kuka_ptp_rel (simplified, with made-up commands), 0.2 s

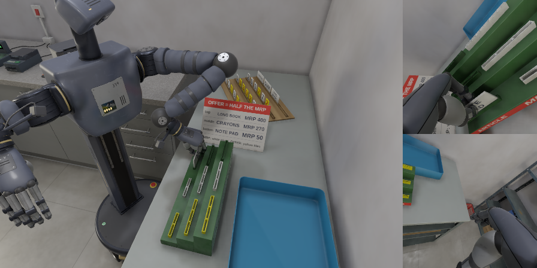R joints 112 93 -76 137 85 -93 52, 369 -360 1155, 0 0 -100, 98 -17 0, 96, tips 15 -12 123, 21 106 124, 4 106 125, -13 107 122, -28 104 102. L joints 98 24 -121 134 56 -105 139, 395 157 927, 0 21 -98, -86 -49 -11, 1, tips 15 -38 124, 24 -53 126, 7 -54 126, -10 -43 55, -22 -42 51. Torso joints 709. Base. Camera 884 -344 1641, -51 55 -66, 74 67 -1

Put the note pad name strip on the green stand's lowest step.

L: PTP_REL {A1 -0.05, A2 -0.05, A3 -0.02, A4 -0.14, A5 -0.05, A6 0.05, A7 -0.06}
L: GRIP(4.7)
L: SET_thumb({thumb_x 1.1, thumb_y 2.2, thumb_z 0.1})
L: SET_index({index_x 0.3, index_y -4.7, index_z 0.5})
L: SET_middle({middle_x 0.3, middle_y -4.4, middle_z 0.5})
